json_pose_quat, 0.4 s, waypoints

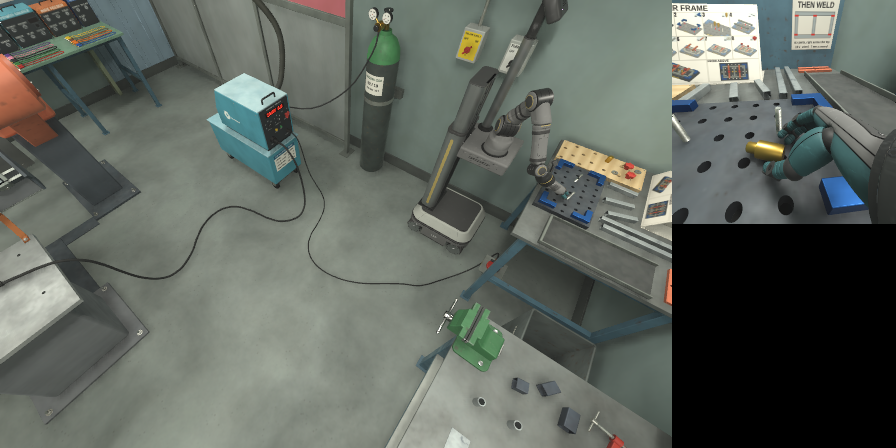R 443 -148 219, 31 63 -71, 90 -45 0, 39, tips 12 14 105, 18 65 106, 3 65 105. Base. Camera 150 -1578 1325, -36 43 -83, 78 62 -2
{"arm": {"position": [0.443, -0.148, 0.219], "rotation": [0.201, -0.786, -0.487, -0.325], "gripper": 0.039, "thumb": [0.012, 0.014, 0.105], "index": [0.018, 0.065, 0.106], "middle": [0.003, 0.065, 0.105]}, "base": [0.000, 0.000, 0.000]}

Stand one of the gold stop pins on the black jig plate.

{"arm": {"position": [0.442, -0.144, 0.219], "rotation": [0.220, -0.757, -0.531, -0.312], "gripper": 0.022, "thumb": [0.013, 0.023, 0.105], "index": [0.018, 0.055, 0.106], "middle": [0.003, 0.058, 0.105]}}
